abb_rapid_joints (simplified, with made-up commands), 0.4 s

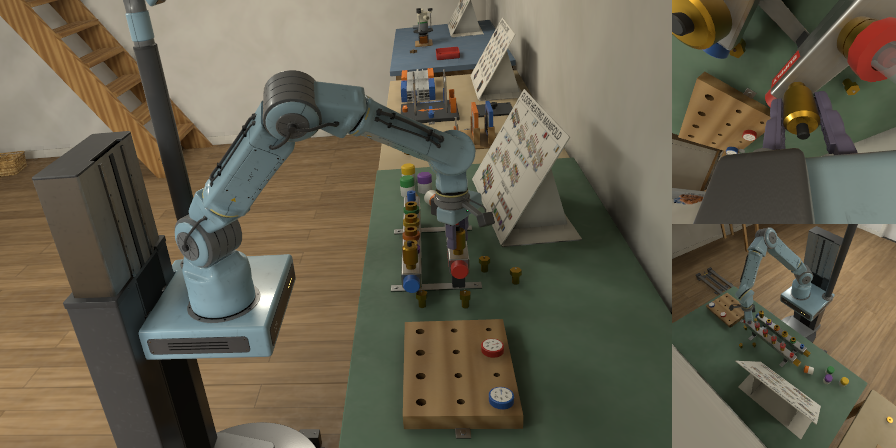R joints 31 39 44 97 -49 67 -137, 580 -12 958, -1 1 -100, 61 80 1, 31. Torso joints 487. Base. Camera 536 -1172 1591, -15 89 -44, 99 11 -11
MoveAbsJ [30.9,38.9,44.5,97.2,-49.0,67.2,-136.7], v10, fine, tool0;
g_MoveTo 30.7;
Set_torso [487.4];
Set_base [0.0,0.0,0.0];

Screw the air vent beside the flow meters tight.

MoveAbsJ [23.5,35.2,33.9,98.4,-39.8,63.6,-92.1], v150, fine, tool0;
g_MoveTo 0.0;
Set_base [0.0,0.2,0.0];
